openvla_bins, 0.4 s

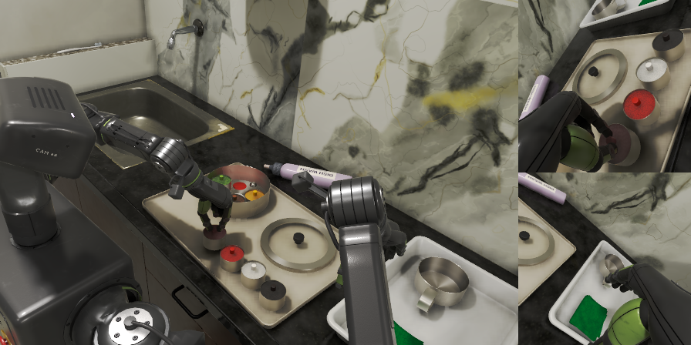R 175 157 741, -6 83 55, 68 -37 63, 96, tips 15 -12 123, 21 106 124, 4 106 125, -13 107 122, -28 104 102. L -107 133 1052, -7 83 55, -99 1 -13, 1, tips 15 -33 124, 17 -55 126, 7 -44 68, -9 -40 60, -21 -40 55. Base. Camera 768, 6 -83 -55

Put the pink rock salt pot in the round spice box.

128 128 128 128 128 128 255 128 128 128 128 128 128 128 128 128 128 128 128 128 128 128 128 75 139 129 110 117 0 128 129 128 128 127 128 128 128 126 128 128 127 128 127 127 128 128 128
